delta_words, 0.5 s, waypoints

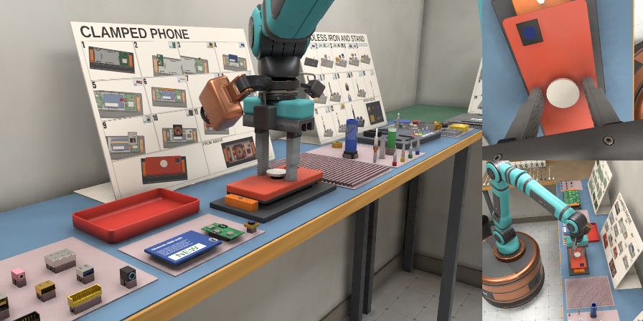R 59 200 734, 0 100 0, 76 0 -64, 47. Camera 248, 0 24 97, 100 1 0

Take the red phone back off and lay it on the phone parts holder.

R up 5 tipaway 0 close 22
